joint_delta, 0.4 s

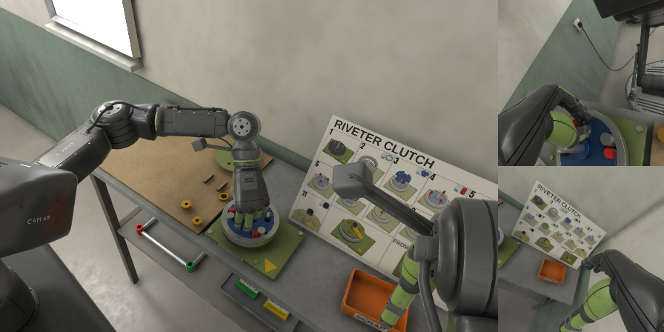R joints 6 124 38 98 -61 87 -152, 358 -339 382, 0 0 -100, 100 0 0, 96, tips 15 -12 123, 21 106 124, 4 106 125, -13 107 122, -28 104 102. L joints 93 19 -84 76 127 -84 -70, 441 -9 93, -2 -2 -100, 61 79 -2, 6, tips 15 -35 124, 25 -55 126, 7 -57 126, -10 -43 56, -22 -42 51. Torso joints 322. Base. Camera 79 -305 736, 56 44 -70, 67 -74 7

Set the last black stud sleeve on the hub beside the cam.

R499503501496502501498500 L508502475502513516488494t500490497i498506498m499505498r500500500l501501501 T498 B500500500
